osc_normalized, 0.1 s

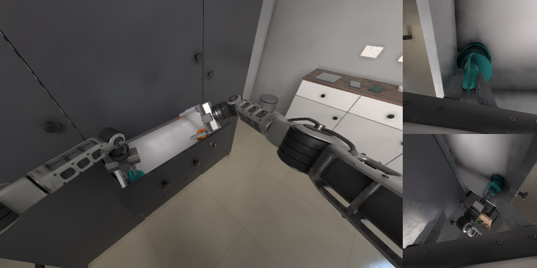R 574 108 256, -10 88 -46, -47 -45 -76, 94. L 428 344 89, -2 2 -100, 56 -83 -3, 24. Base. Head 6 42. Camera 123 8 623, 74 7 -67, 10 -100 0

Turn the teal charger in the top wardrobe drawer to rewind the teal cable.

[0.000, 0.000, 0.000, 0.000, 0.000, 0.000, -0.71, -0.003, -0.001, -0.002, -0.001, 0.000, 0.108, 0.99, 0.000, 0.000, 0.000, 0.000, 0.000]
